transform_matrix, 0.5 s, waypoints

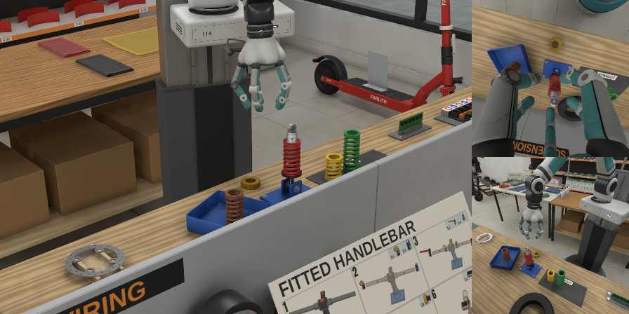R 642 -44 227, 17 0 -98, 33 94 6, 62, tips 0 -39 147, 37 -12 147, 23 32 146, -23 31 147, -36 -12 146. Camera 2231 -592 878, -87 26 -42, 30 95 -2
matrix: -0.926 0.335 0.175 0.642 0.341 0.940 0.004 -0.044 -0.163 0.063 -0.985 0.227; gripper: 0.062; thumb: 0.000 -0.039 0.147; index: 0.037 -0.012 0.147; middle: 0.023 0.032 0.146; ring: -0.023 0.031 0.147; little: -0.036 -0.012 0.146

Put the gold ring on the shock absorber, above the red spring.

matrix: -0.997 0.052 0.048 0.608 0.052 0.999 0.002 -0.070 -0.047 0.005 -0.999 0.129; middle: 0.023 0.032 0.147; ring: -0.023 0.032 0.147
